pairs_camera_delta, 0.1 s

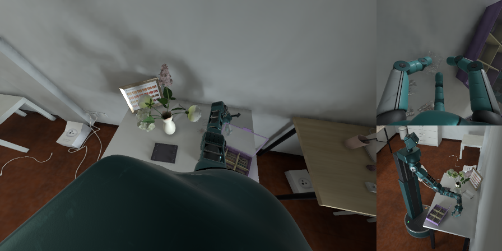R 257 45 875, 22 81 55, -53 57 -63, 37, tips 0 -27 153, 23 13 153, -23 14 153. Base. Head 38 58. Camera 809, 0 -53 -85

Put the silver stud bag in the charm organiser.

position x=+1 y=+10 z=+10 grip=+1 thumb thumb_x=+0 thumb_y=+0 thumb_z=+0 index index_x=+0 index_y=+0 index_z=+0 middle middle_x=+0 middle_y=+0 middle_z=+0 | base forward=+0 left=+0 turn_left=+0.0
